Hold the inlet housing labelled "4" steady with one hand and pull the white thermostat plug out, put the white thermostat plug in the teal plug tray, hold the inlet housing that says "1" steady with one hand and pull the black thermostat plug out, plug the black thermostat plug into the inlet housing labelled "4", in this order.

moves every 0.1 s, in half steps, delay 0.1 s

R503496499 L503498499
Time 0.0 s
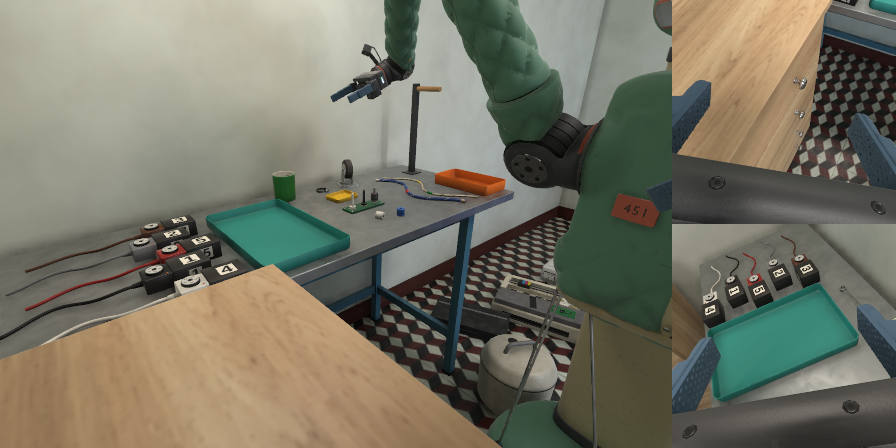C523 R502519528417540462460504592110e539428446 L553522307424556532553525581110e655578223

R500498496499500502500 L500500504501500498500
R496500489500498504500 L498502513502498496500
R487504476499498506500 L491506527506498492500
R478508460497496510500 L483512543510496489500
R464514442497494514500 L472520560513494484500
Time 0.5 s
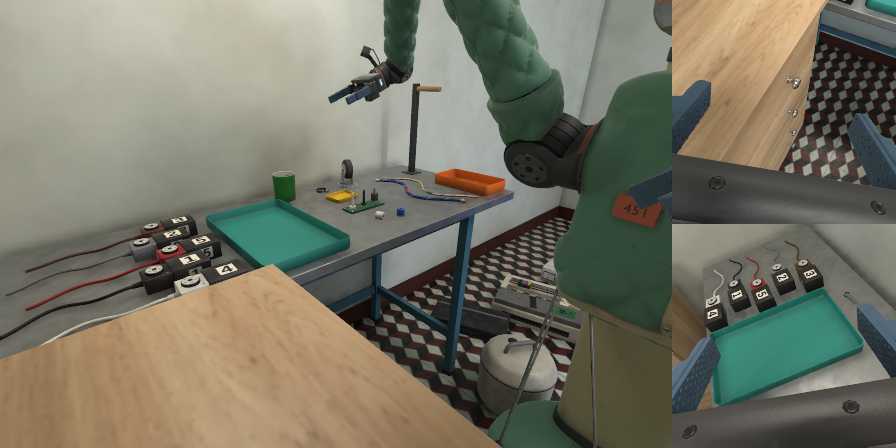C523 R500520524416537461459503591110e539428445 L551523311426559533553520583110e652577223

R456518427497494519500 L466526577517492479500
R450522417497494519500 L461528588519492476500
R447522413497492519500 L457530590519492476500
R450524412498492517500 L453530589518490478500
R450526412499494515500 L452532588518490478500
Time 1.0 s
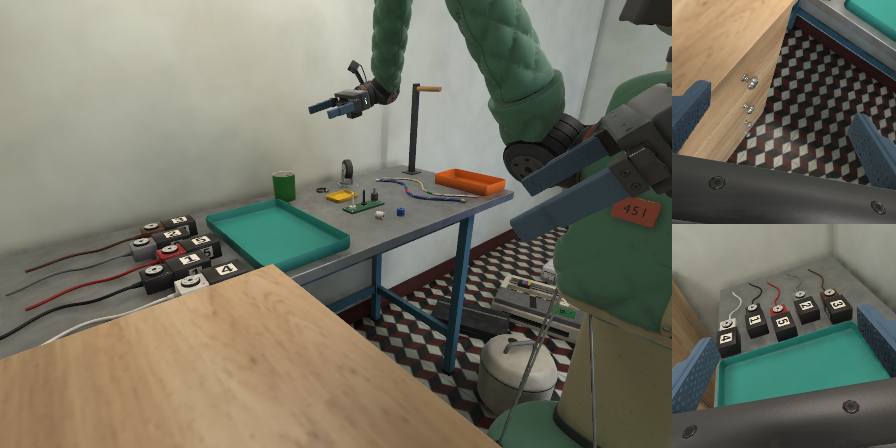C523 R485527503414522455453498588110e539429438 L540532332437568538548496588110e629576231

R450528412501494512500 L451532585517490479500
R448528411502494510500 L448534586515488483500
R448532411503496508500e482520451 L445534584514488485500e422524562
R450534412504496506500 L442534580513488487500e428528564
R449536414505496503500 L440536580513488487500
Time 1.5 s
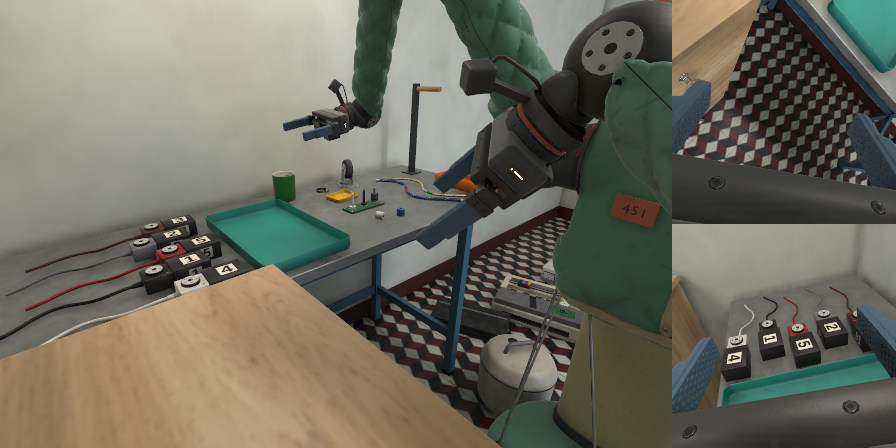C523 R470536480414514451450492586110e535432428 L525541355445573541536476590110e606578246

R449538414507496499500 L438536579513488488500
R449540414509498496500 L436536573511488492500
R449542414510498494500 L435536572510488494500
R450544417509498491500 L432536569509488496500
R452544422511500487500 L430536568510488498460
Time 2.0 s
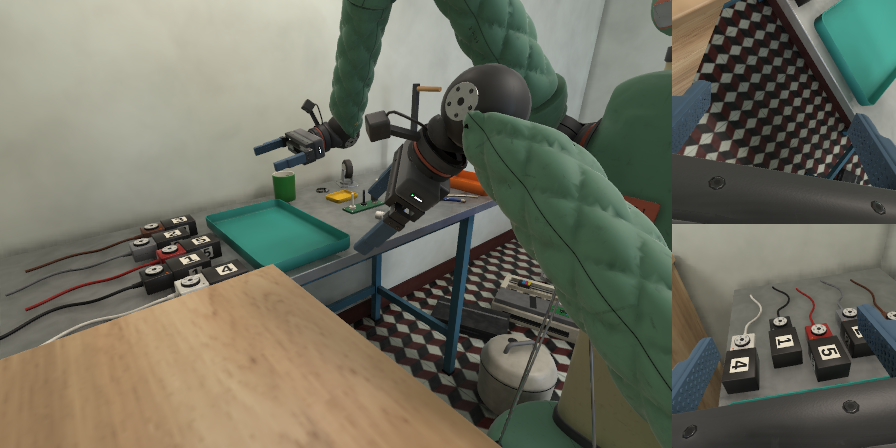C523 R455547457416520450447488584110e532440410 L507552376448574543522463590110e589583263

R453548420513500482500e501540413 L428538567510488498460
R453548420513500479460 L428536563509488500460
R453550423513500478460 L425536561507488504460
R454554426515502474460 L423538560506488505460
R457552429517502470474 L420538556506488505460e471530566
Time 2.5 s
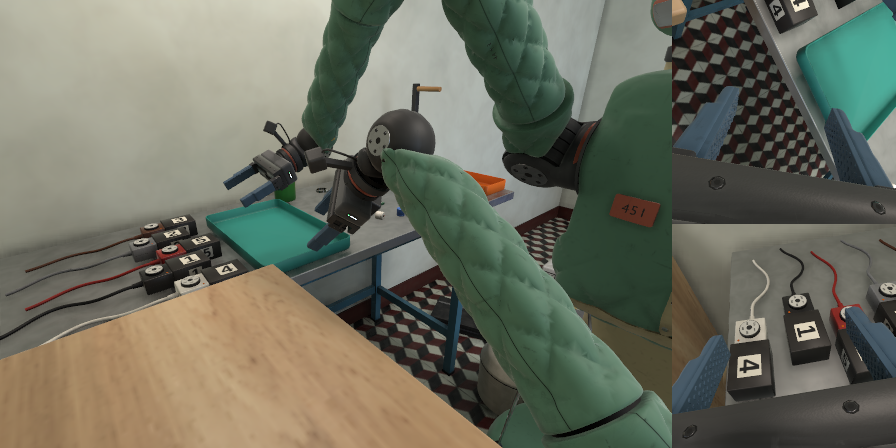C523 R441562436422541453445488582082e533449388 L487563394444571542512456589070e578588281

R462550434518502469500 L420538552505488507460
R465548440518502469500 L419538551506488510460
R466546443516502468500 L417538550505488512460
R471544450516502468500 L422534544503490513470
R474542453517502466500 L428532540503490513500
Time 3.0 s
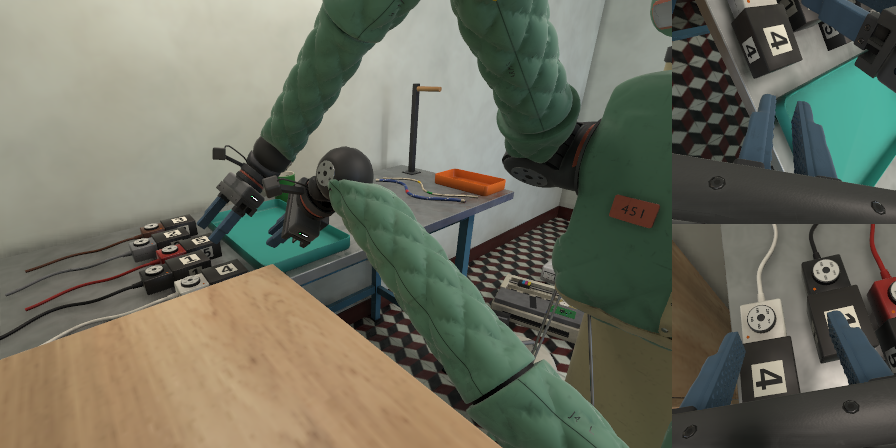C523 R430577419438568462443493582067e536458373 L465575409435565540505452588004e571594298

R478538455514502467500 L439528532504492511500
R482534464513502470500e476536486 L453520521504494509500
R486526470512502477500e476538486 L466512514503496508500
R489520477510500480500 L480506508e494492508
R496514482507500486500 L492502503501498503500e495486497
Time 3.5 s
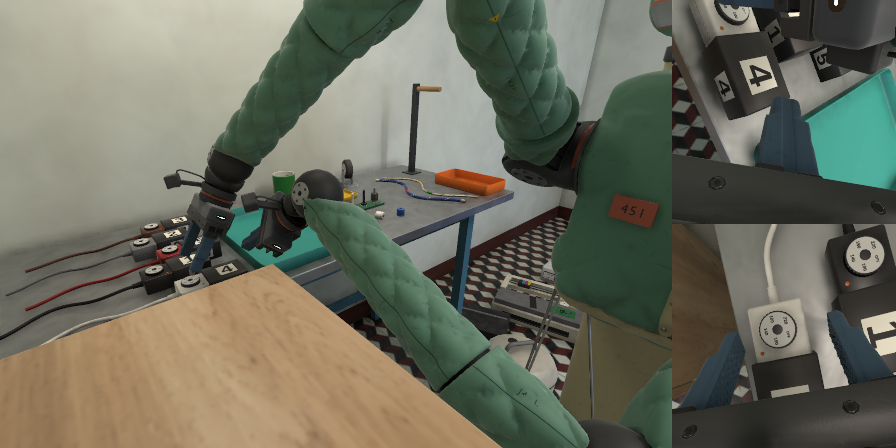C523 R423587409458587473443498582067e534465367 L451582417429559538504450587000e568596310

R496506489504500491500 L498496499
R500502496
R501498498
R503496499500500500500
hold
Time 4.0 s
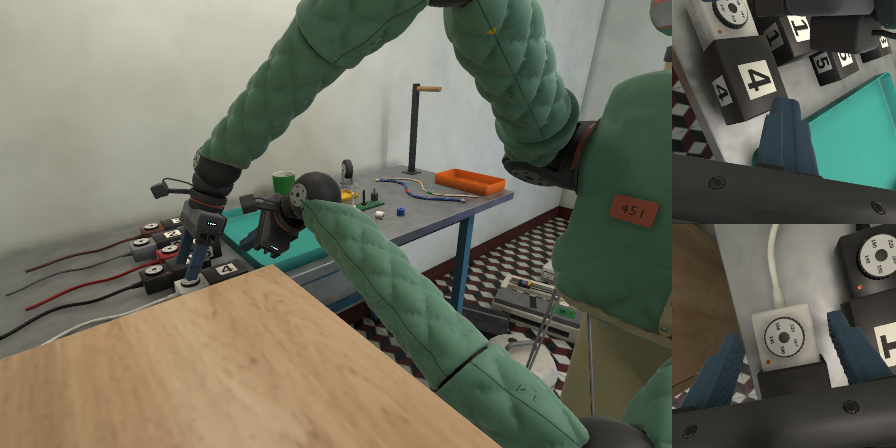C523 R422589407464590475443500582067e533469365 L450582417428559537504450586000e567594309

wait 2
R503494499
R504492500 L504494500
R504492500
L504494500
hold
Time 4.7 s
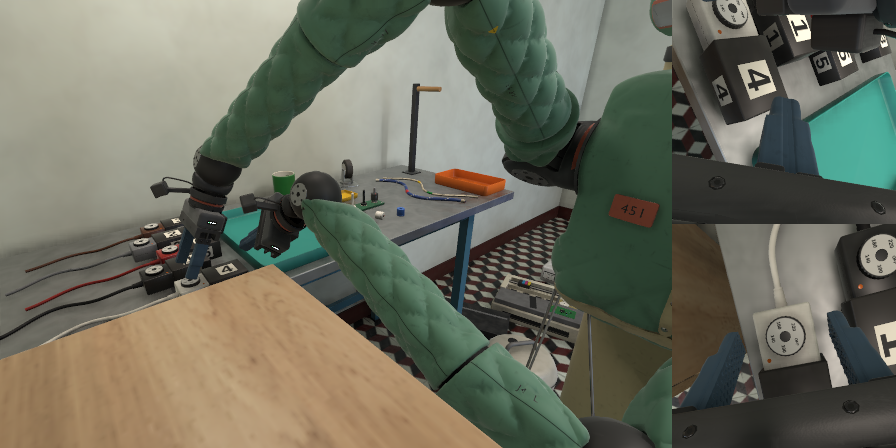C523 R423589407464590475443500582067e533469365 L450582417428559537504450586000e567594309

hold
R503504499 L496502503
R503512499 L490508506
R504528497 L479520512
R504540497 L470528516e488486514
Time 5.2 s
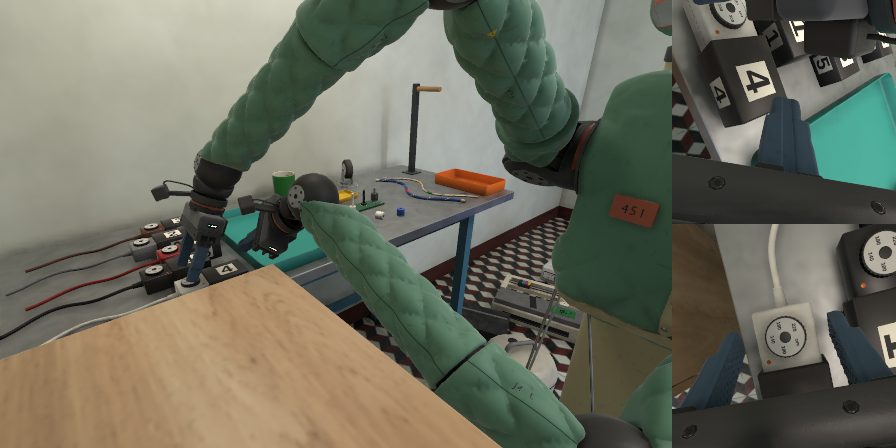C523 R423591407464590475443500582067e533470365 L448583418428559537504450586000e567594310

R503544499e467534504 L470530516499500502500e484470505
R504540500 L474528512e488480510
R504530500 L485524508e496500513
R504520500 L496520503500500500500
R503508499 L501516498
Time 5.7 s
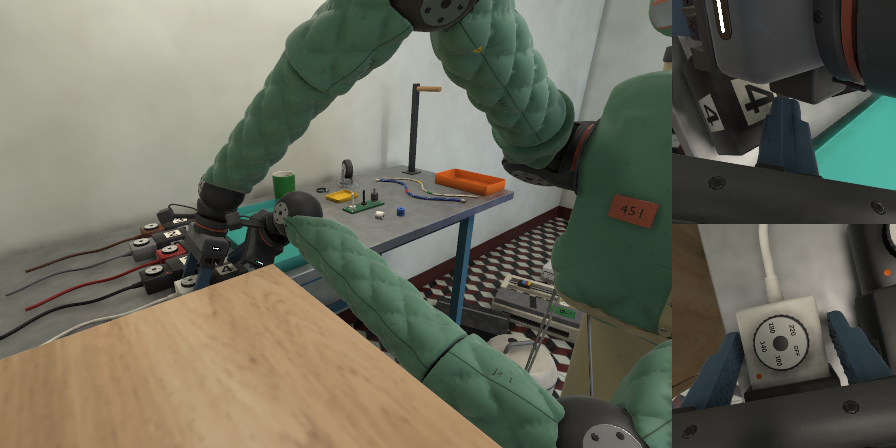C523 R423602407464590475443500582067e528474365 L441592422428559537504450587000e564591313

R503502499500500500475 L503516499
L503520499
L503522499
hold
hold
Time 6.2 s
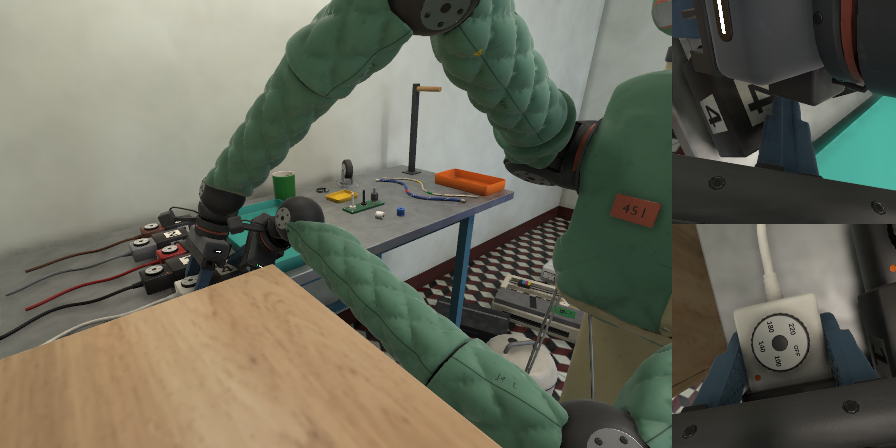C523 R423603407464590475443500582055e527476365 L441593422426557537505450586000e565593313

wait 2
R497498496 L504522502
R490498493 L505522503
R482498487 L509524504
R470498479 L510524507
R461498471 L512524508
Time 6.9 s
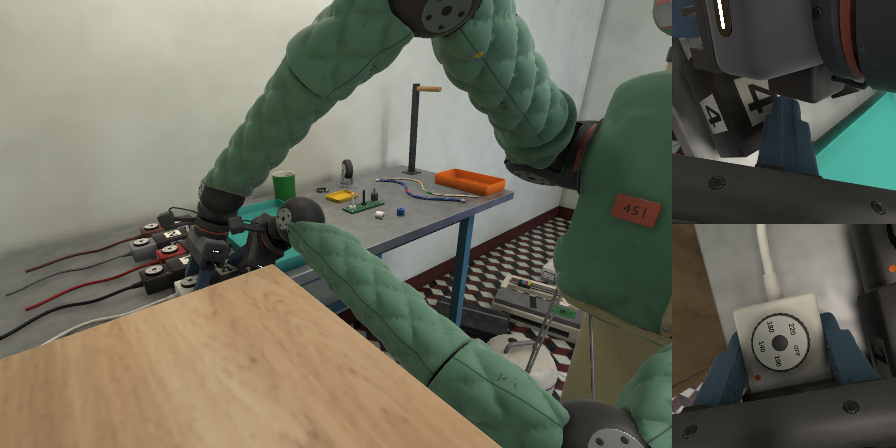C523 R423603406464590476443500582055e527477365 L441593421426556537506450586000e565593313

R456498467
R451496464e479528501
R445496459e477530502
R453498465e479532498 L509524504
R466494474 L501524498
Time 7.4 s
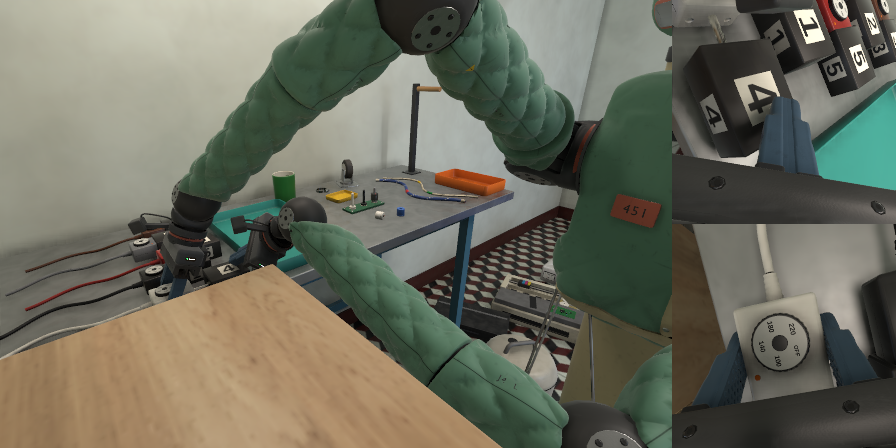C523 R412604399465590475443500582055e524481364 L442593422426556537506450586000e565593313

R479492483 L499524497
R491494491 L497524496
R497494496
R500496500
hold
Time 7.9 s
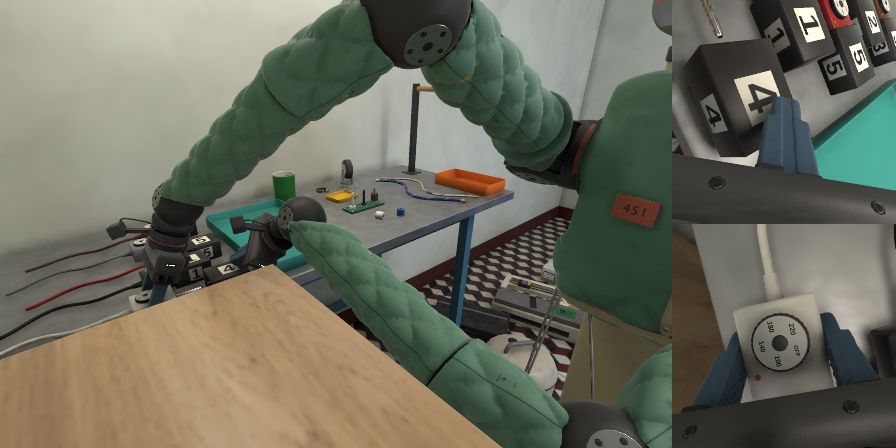C523 R406603395464590475443500582055e522484364 L442593422426556538505449586000e565593313

hold
R502486501 L497518496
R502472501 L498510495
R504452502 L501492494
R507432504500502500500e513480502 L507472490
R518420513500506500500e519470503 L530448484
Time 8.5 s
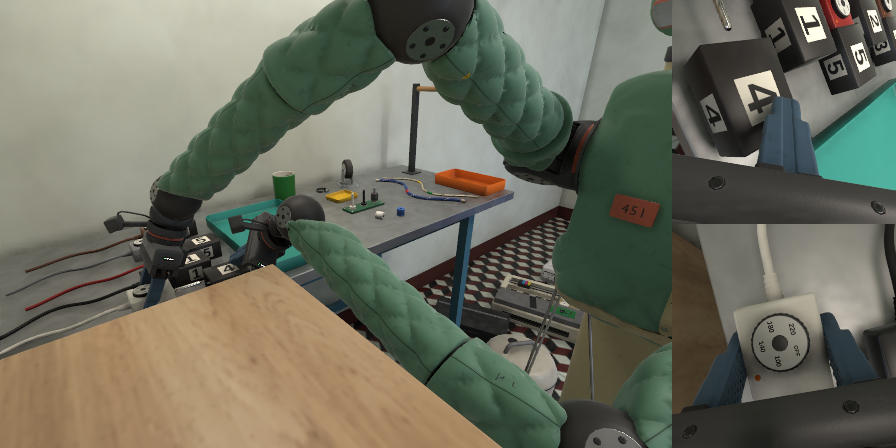C523 R406599395464590475443500582055e524482363 L441593422427558537504450586000e565592313

R530414526499512502500e525468499 L555434479500500500500
R541420543500518500500e527472496 L574438477502500501500
R550438556500524500500e525478495 L581452478504500502500
R555454568500528500500e524482492 L585462478505500503500
R562466573500532500500e523488489 L589470479505500503500
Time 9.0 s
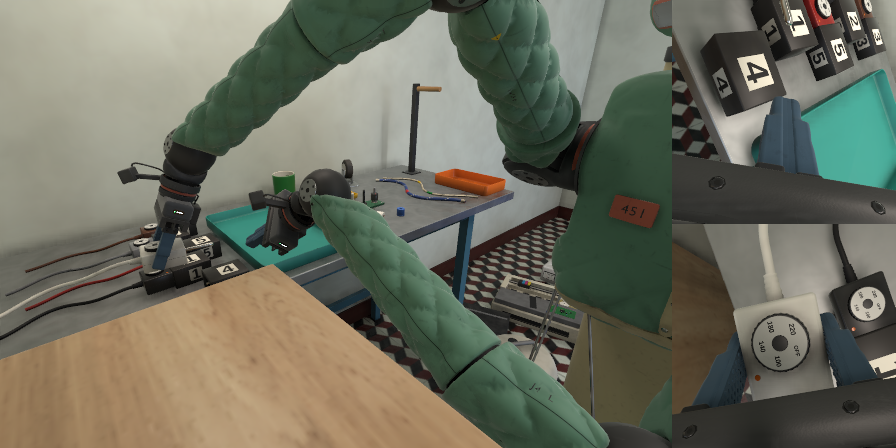C523 R414579404461590480454500589055e535469363 L456579416427557538504449586000e568590302

R563478574502534501500e520496487 L580476484505500503500
R564488577502534501500e515500487 L569482487505500503500
R567494581501536503500e512504486 L555486492504500502500
R567498581501538503500e510508485 L539490493504500502500
R568500579501538503500e506510487 L521492497
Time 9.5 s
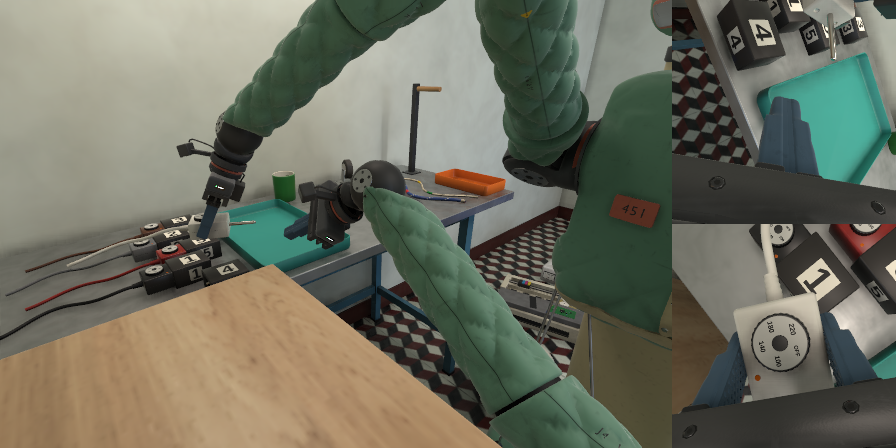C523 R431574424455589493484500599055e544464360 L475573412425553540506445583000e574595292

R567500581501538503500e504510488 L510496498
R570500580501538503500e503510490
R571500578501538503500e500510491
R570498580503538504500e496510494
R570500580501538503500e490510497
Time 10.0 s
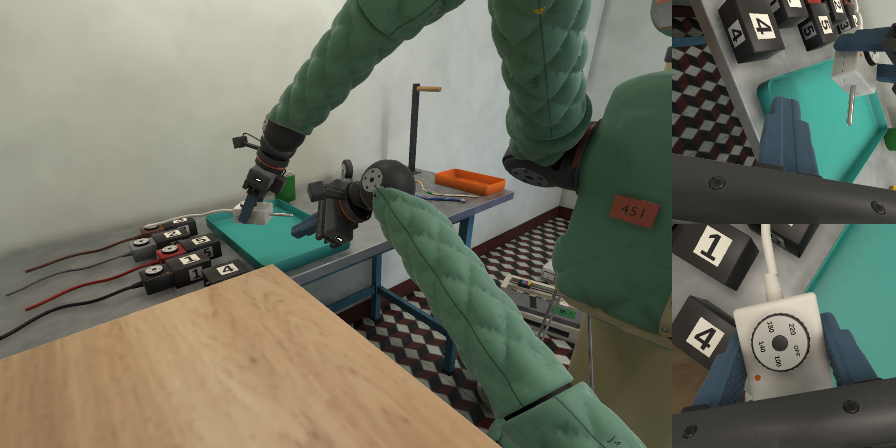C523 R449575445453588509520500598055e547463359 L477572411425553541506444583000e575596291

R567506576502536501500e485514499 L503498499
R561512571502532501500
R554524558500526500500
R544536547499520497500 L503498499
R534554535498514495500
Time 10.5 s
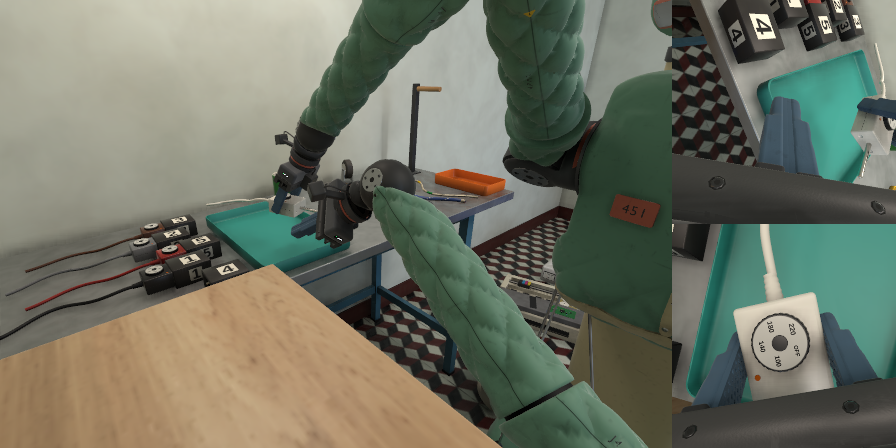C523 R465579464457587523548500587055e544464360 L477572411425553541506444583000e576596291

R524568523496510494500
R516570513496504494500
R513568506496500494500
R510554503497500496500
R506538501
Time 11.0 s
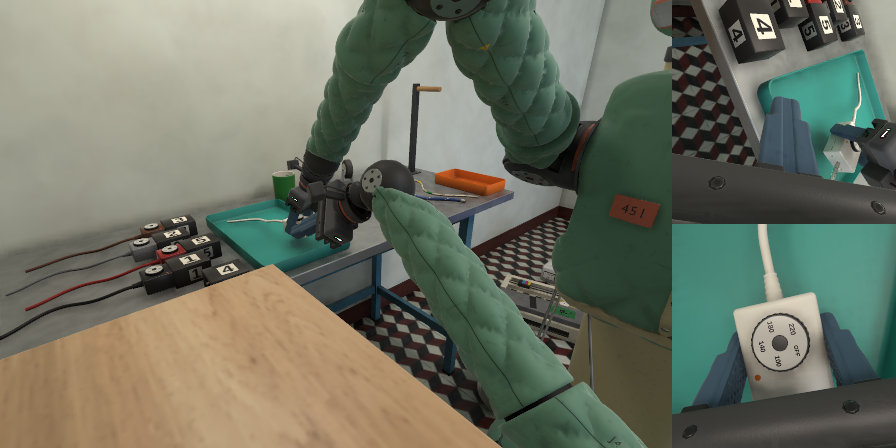C523 R471597470464590524555500584055e531473363 L477573411425553541506444583000e576596291

R504522500
R503512499
hold
hold
hold
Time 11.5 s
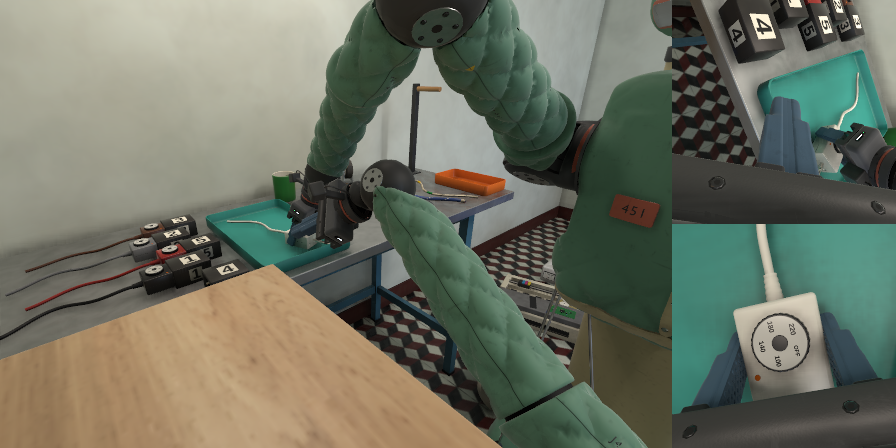C523 R471603470464590524555500583055e527479362 L477572411425553541506444583000e576596291

R502498501498500499513
hold
R502500501500500500500
hold
R504496500
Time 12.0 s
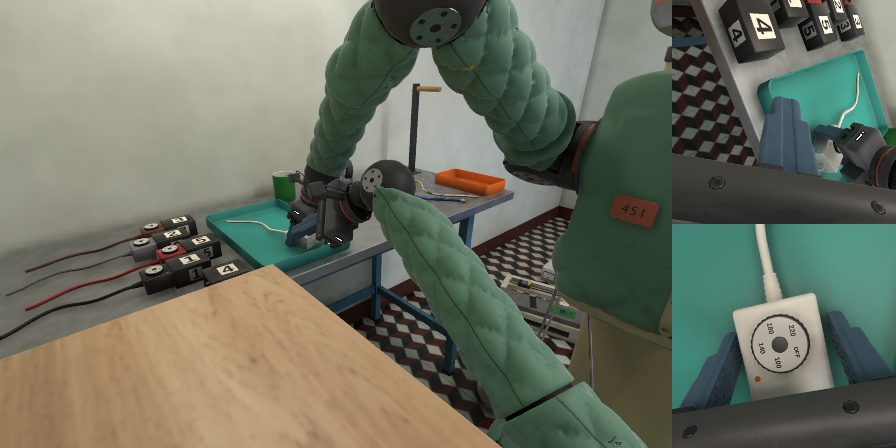C523 R471604470465591523555500583068e527479363 L477573411425553541506444583000e576596291

hold
R504490500
R502482501
R500466500
R499446497500498500500
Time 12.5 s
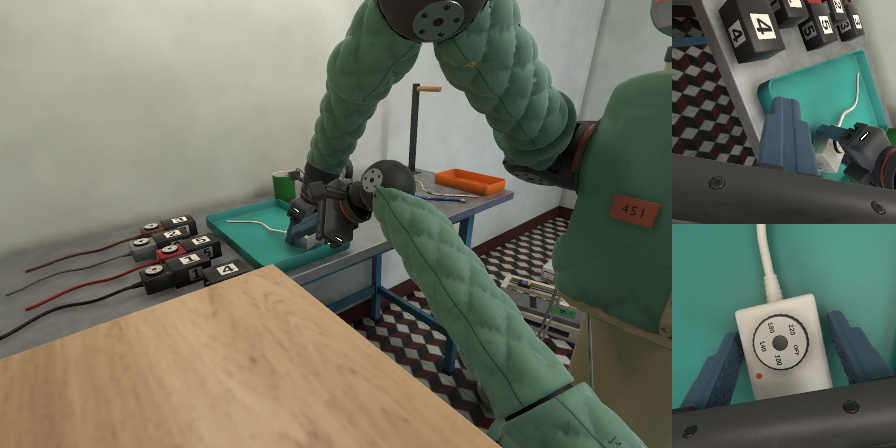C523 R471601470465591523555500583068e528477363 L477573411425553541506444583000e576596291

R493434492500494500500
R483432485500490500500e532458507
R468448475501484498500e522472504
R451464464499476497500
R438480453500470496500
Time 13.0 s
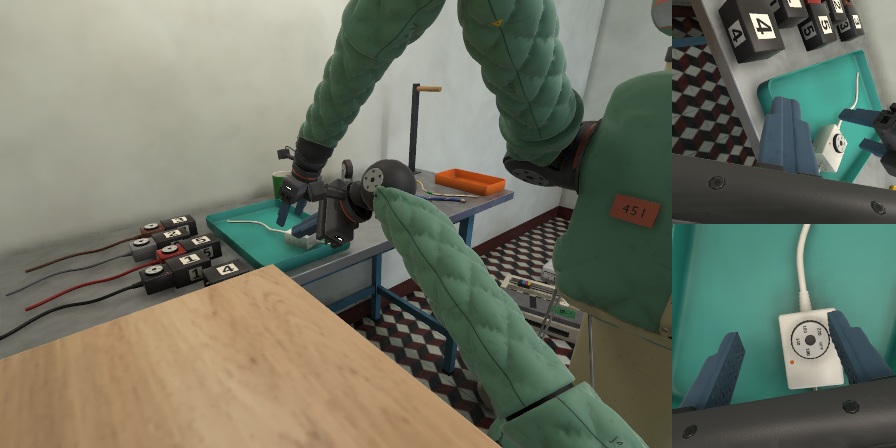C523 R465587466463591520547499589068e537465365 L478572411425553541506444583000e576596291

R430490447500464496500
R428496444499462497500e480514504 L500496500
R428496446499464497500e477512511 L495498502
R427496445499462497500e472516511 L481500506
R428496444501462498500e470520510 L462504513
